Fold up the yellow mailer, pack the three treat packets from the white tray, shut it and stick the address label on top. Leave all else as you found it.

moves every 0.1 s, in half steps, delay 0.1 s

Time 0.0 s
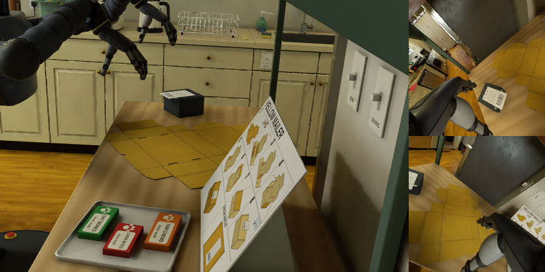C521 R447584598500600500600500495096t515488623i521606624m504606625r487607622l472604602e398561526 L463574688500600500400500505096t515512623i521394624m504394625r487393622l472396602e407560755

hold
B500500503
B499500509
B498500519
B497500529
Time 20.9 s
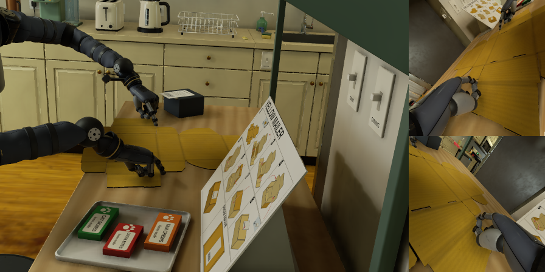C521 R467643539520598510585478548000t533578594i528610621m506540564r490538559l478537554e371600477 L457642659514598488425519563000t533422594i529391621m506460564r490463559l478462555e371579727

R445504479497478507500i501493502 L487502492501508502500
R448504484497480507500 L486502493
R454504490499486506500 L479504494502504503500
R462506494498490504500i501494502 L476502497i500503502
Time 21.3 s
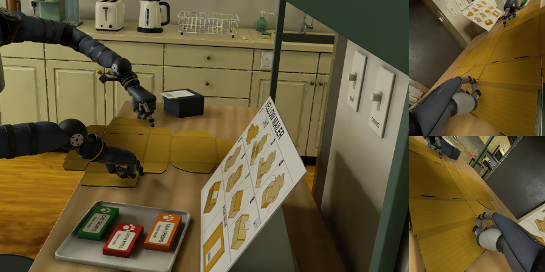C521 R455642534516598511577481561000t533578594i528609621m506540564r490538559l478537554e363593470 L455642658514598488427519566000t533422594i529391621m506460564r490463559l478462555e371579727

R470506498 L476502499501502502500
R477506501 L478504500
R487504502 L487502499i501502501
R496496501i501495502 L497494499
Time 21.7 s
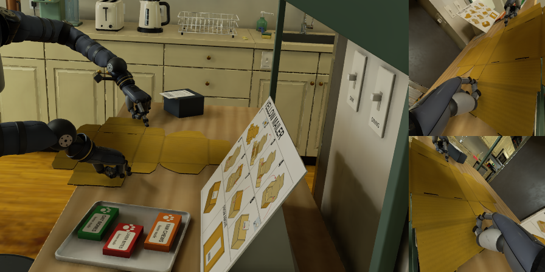C521 R448642534515598512574481564000t533578594i528609621m506540564r490538559l478537554e359591467 L450642657513598488428518567000t533422594i528390622m506460564r490463559l478462555e368578729

R503476501 L504472499i502502500
R513460498503496501500i501497502 L504456492
R535472491513484494500i500503499 L487466466504502502500i500500499e514490496
R557494484522474486500i500505498 L468486437505502504500i499499499e522500490
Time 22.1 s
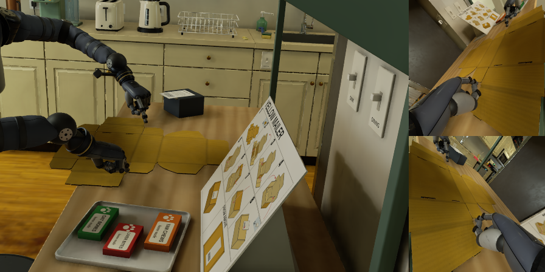C521 R450637534514598514572480566000t533578594i529605624m506540564r490538559l478537554e361590467 L449636656513599488428517567000t533422594i530392622m506460564r490463559l478462555e368576729

R570504479527468479500e531562539 L458496422506502506500e527510487
R578508479530464477500e548582561 L453498416506502506500i499499500e534516479
R575508486530464477500 L454498417506502506500i500499500
R565502493527468479500 L460498430503502505500
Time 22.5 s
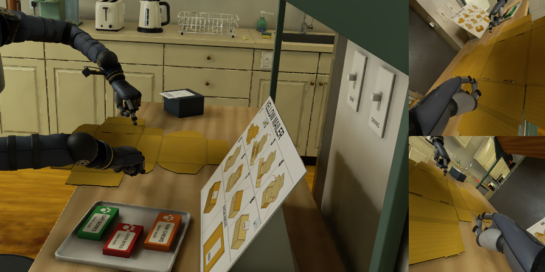C521 R465637530521590539550456575000t533578594i529609622m506540564r490538559l478537554e371604479 L440635639508599493429511569000t533422594i529391621m506460564r490463559l478462555e376579725

R556502494522474483500 L465498441503502505500
R548502497517478486500 L465496441503502505500
R528502498511486491500 L458496427505502504500
L449496414506504506500
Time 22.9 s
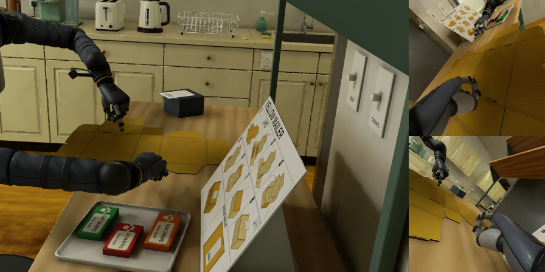C521 R476637530522580556531440574000t533578594i529609621m506540564r490538559l478537554e384606491 L433635627505600495429507570000t533422594i529390621m506460564r490463559l478462555e381582720

L444496405507504507500e569528430
L449496409506502506500e567522424
R502502499 L469496443
L489498483501500502500
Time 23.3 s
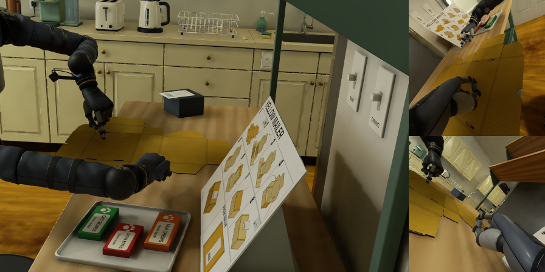C521 R477637530522579558528438573000t533578594i529609621m506540564r490538559l478537554e386605493 L421634606501600500430501572000t533422594i529390621m506460564r490463559l478462555e397589704

R499498503 L498500501
hold
R499500498
Lt500509510i499497498m500500504r500500501
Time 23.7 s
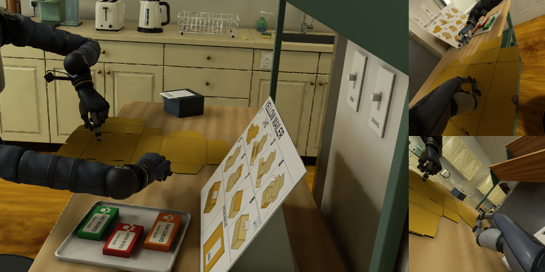C521 R477637531522579557528438574000t533578594i529609621m506540564r490538559l478537554e386605493 L420634605500600500430500572000t533422594i529390621m506460564r490463559l478462555e397589703

Lt497537529i497490494m499492527r499500515l500502504
Lt490583528i494487491m499462548r498481546l499498530
Lt486599505i493485489m499426542r495436553l495464550
Lt488574490i495488491m499418517r498413531l490420531
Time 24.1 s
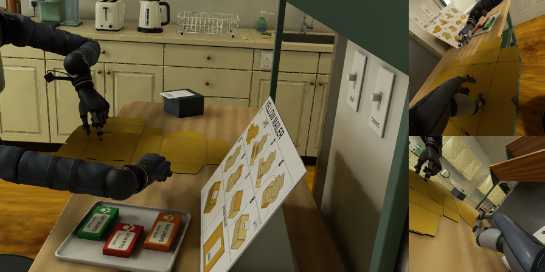C521 R477637530522579557528438574000t533578594i529609621m506540564r490538559l478537554e386605493 L420634605500600500430500572049t528475626i524380614m505442604r489458591l479465573e397589704

Lt492542481l490418502
Lt495516489m500477493l496446479
Lt497507494m500493496r501486493l500481484
Lr500491495l501494493
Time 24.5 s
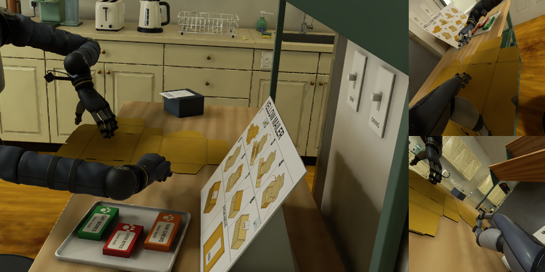C521 R477637530522579557528438574000t533578594i529609621m506540564r490538559l478537554e386605493 L420634605500600500430500572096t517535608i521370607m504372610r487377609l468378588e397589704

hold
hold
R498498501 L501520502500502500500t499500499
R497496499 L502540503
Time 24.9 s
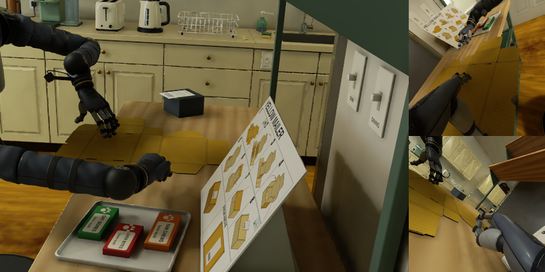C521 R477637530522579557528438574000t533578594i529609621m506540564r490538559l478537554e386605493 L420634605500600500430500572096t516536607i521370607m504369608r488369604l469376585e396590704

L502540503t500500499
L501530502501500497500
L500520500500500486500
L497514499498500472500
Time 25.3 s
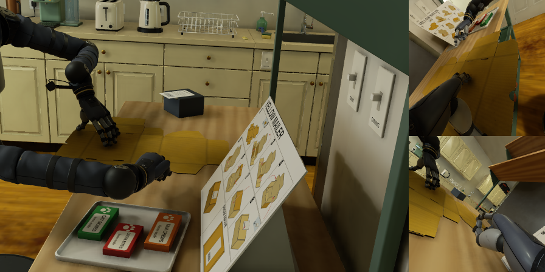C521 R477637530522579557528439574000t533578594i529609621m506540564r490538559l478537554e386605492 L421642606502600500431501572096t515537606i521370607m504369608r487369604l469376585e394594704

L496512501499500467500
L497512502498500465500
L498512501498500465500
R500500507 L500512500500500464500m500501501e477532501
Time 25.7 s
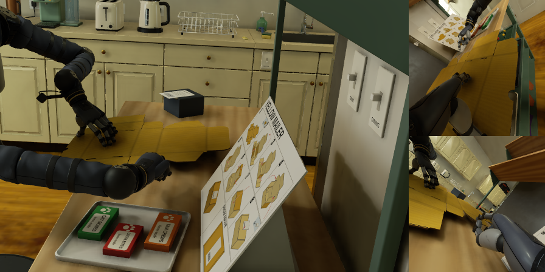C521 R477637530522579557528438574000t533578594i529609621m506540564r490538559l478537554e386605492 L421644606527596499434519572096t515537606i521370607m504369608r487369604l469376585e389601705

R502502535 L500512500500500464500t500499501e478530500
R502502564503500501500 L501510502499500467500
R503502580504500499500 L501506502499500481500m500501501
R502502583e498516516
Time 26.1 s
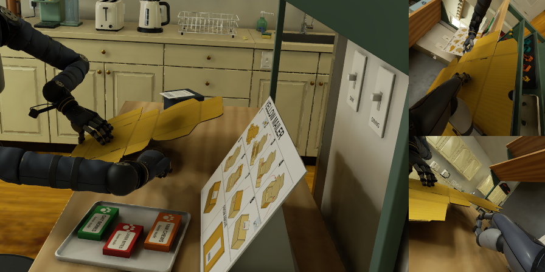C521 R477637540522578558528438573000t533578594i529609621m506540564r490538559l478537554e385609495 L422646605549587499440534572096t515536606i521370607m504369608r487369604l469376585e384606705

R503502580503500498500
R503500573
R500500546 L503500501500500514500m500501500
R500500514 L503496501501500531500
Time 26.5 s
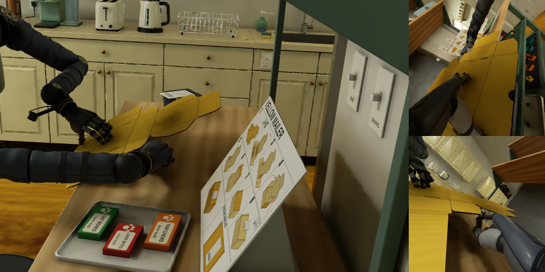C521 R478637556523577560528436572000t533578594i529609621m506540564r490538559l478537554e386612499 L422646605548587499440534572096t515536606i521370607m504369608r487369604l469376585e385605705

Ri499501500 L503496501502500539500
R502500499 L503496501502498542500
L503498501502498542500
L506500501505498543500m501503504
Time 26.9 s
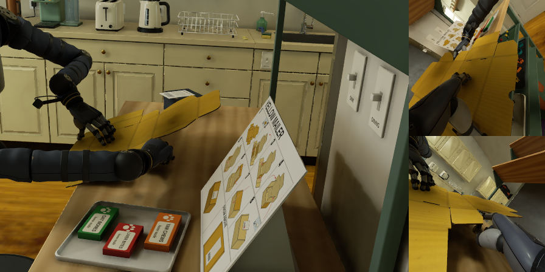C521 R477637557523577560528436572000t533578594i528609622m506540564r490538559l478537554e386612499 L421643605524597498433518572096t515536606i521370607m503368606r487369604l469376585e390598705

Ri501502499 L506510501509498542500t500501500e537464483
L506522501515498540500m501504506
L504526499513500530500m501505506
Ri501503498 L503522501509500518500m502506506
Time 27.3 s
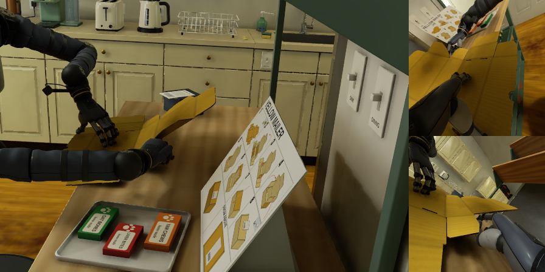C521 R477637557523577560528436572000t533578594i528608622m506540564r490538559l478537554e386612499 L421643605502600501431501572096t515537606i521369607m503367605r487369604l469376585e395593703

Ri501503498 Lt499499500i500501501m502507507
Ri501504498
Lt498499500i500502501m501508508
Lt499499500m501509508
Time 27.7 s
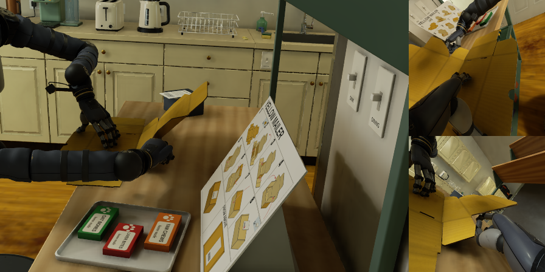C521 R477637557523577560528436572000t533578594i528610621m506540564r490538559l478537554e386612499 L421642605501600500431501572096t514536606i521370607m504367606r487369604l469376585e395593704

R503498501 Lt501500500
R502476499500490500500 Lt501500500m501509507
R497456499498478501500i501503499 Lm501510507
R483454504492468510500
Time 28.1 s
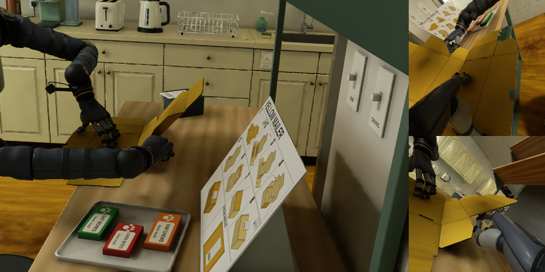C521 R477632557518577561522436574000t533578594i528610621m506540564r490538559l478537554e389609499 L421642605502600500431501572096t515536606i521371607m504368607r487369604l469376585e395593704

R467466505485466517500i502502499 L496524501512498514500
R461478507477466520500 L491524497512486514500m501511508
R459492511473470521500 L485526488509474513500
R458502513466476521500e518462495 L479526480509462513500m501512508
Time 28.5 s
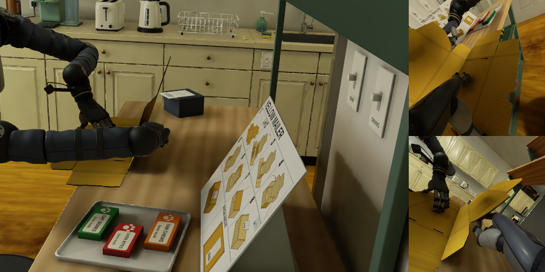C521 R467627558493586551510450586000t533578594i529612620m506540564r490538559l478537554e395601500 L420642604501600499424502565096t515536606i521371607m505367607r487369604l469376585e396595701

R456508513460482519500i501500500 L479524473510450515500i500500499
R451508509465494519500i501499500 L479524461510436515500m500514508
R443512505471504517500i501498501 L478524457507430514500i500499499m499515508
R440518500480510513500 L485524467507446514500i500499500m497517509
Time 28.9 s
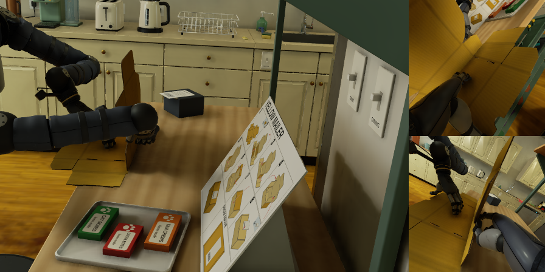C521 R457628559479594528510473596000t533578594i528613620m506540564r490538559l478537554e396596497 L416643596501600498406501533096t515536606i521371606m507365606r487369604l469376585e400603689

R440526500486512507500 L492522484507470514500m497519510e509518446
R449530503491512504500i502496502 L493522497507486514500m496520510
R463530503494508502500i501494502 Li501500501m496522511
R481520501i501494502 Lm495523511
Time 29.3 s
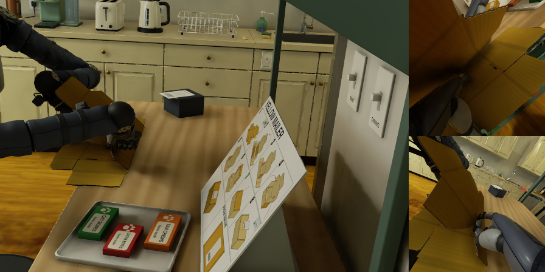C521 R445633559477595522521483596000t533578594i528615619m506540564r490538559l478537554e386598487 L415643592501600500401501513096t515536606i521370606m507364605r487369604l469376585e402608675

R494514502 Lm495524511
R517498501498494504500i503489504 Lm495525511
R539484493501492504500i503488505 Lm494526511
R552484484501494504500i502488504 Lm494527511
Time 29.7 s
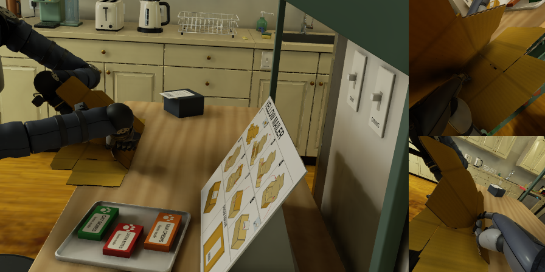C521 R448632558474594523520482596000t533578594i530610621m506540564r490538559l478537554e389597489 L415643592501600500401501514096t515536606i521370607m507365606r487369604l469376585e402608675

R555492475501496504500 Li501501501m494528511
R548504468501500504500i500496501 Lm494528511
R540512463502504503500i500497501 Li502501501m495528511
R529518457504508502500i499498501 Lm495529511
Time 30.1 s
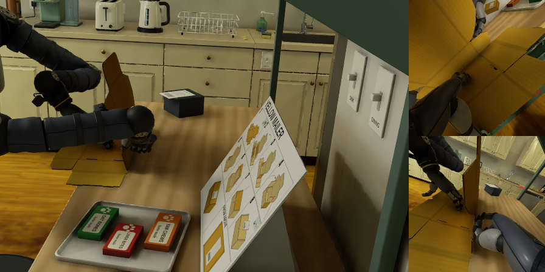C521 R458632551471593524521481596000t533578594i530604623m506540564r490538559l478537554e395595495 L416643592501600500401501514096t515536606i521370607m505367606r487369604l469376585e403608675

R520520455501512502500i499500500
R511520452497518502500i499506499e482496476 Lm495529511
R505516453496522501500i499507498
R502508470497516499500
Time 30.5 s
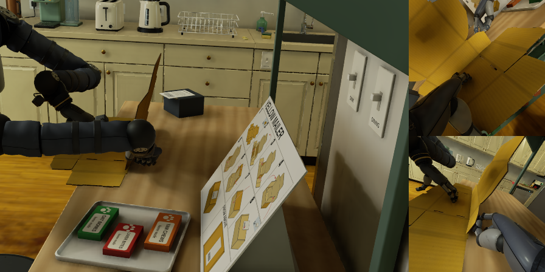C521 R461636541473592527533482593000t533578594i529608622m506540564r490538559l478537554e392595491 L416642592502600500401502514096t515536606i522370607m504368607r487369604l469376585e403607675

R502502492 Li500501500m496528511
hold
hold
hold
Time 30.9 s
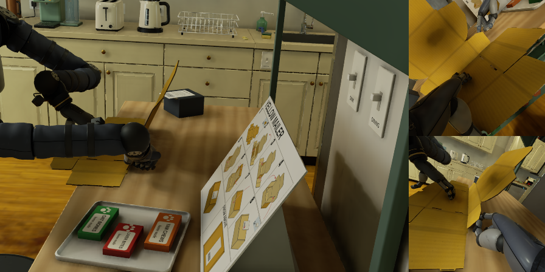C521 R461636539474592528535482592000t533578594i528610621m506540564r490538559l478537554e391595490 L416642592502600500401502514096t515536606i522371607m503369607r487369604l469376585e403607675

Li499500500m497527511
hold
R499500503
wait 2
Lm498527511
R501500502496504501500i501500500
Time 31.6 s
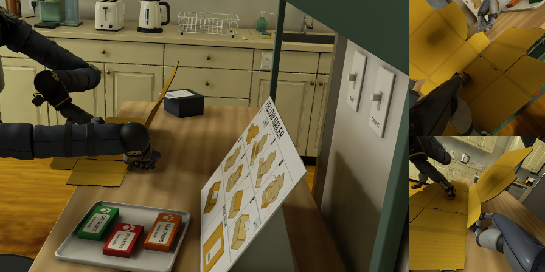C521 R460636540474592528535482592000t533578594i528610621m506540564r490538559l478537554e391595490 L416642592502600500401502514096t515536606i521371607m503369607r487369604l469376585e403607675

R492504498483528499500
R478506496473550499500
R452492496480546499500 Lm497526511
R430478503493530500500
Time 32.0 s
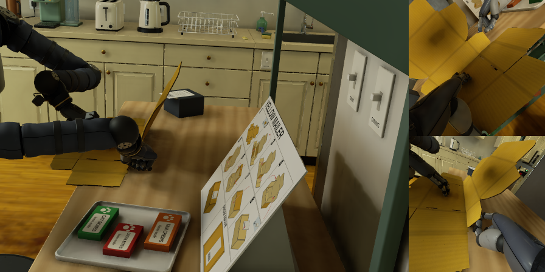C521 R458637539479595521553493585000t533578594i529610621m506540564r490538559l478537554e384594482 L416642592502600500401502514096t515536606i521371607m504369607r487369604l469376585e403607675

R420480520499522498500 L493524507502498518500
R421486541501522497500e441474458
R439490563502522499500 Lm498526511
R460494577502520499500i500499500
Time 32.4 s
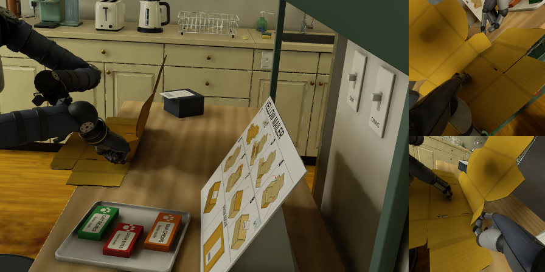C521 R442633543485596522569494572000t533578594i529610621m506540564r490538559l478537554e368589470 L416642592501600500401501514096t515536606i521371607m503369607r487369604l469376585e403607675

R484506583500516500500
R502516583500514500500
R522526572500512500500i501501500
R534530554500510500500
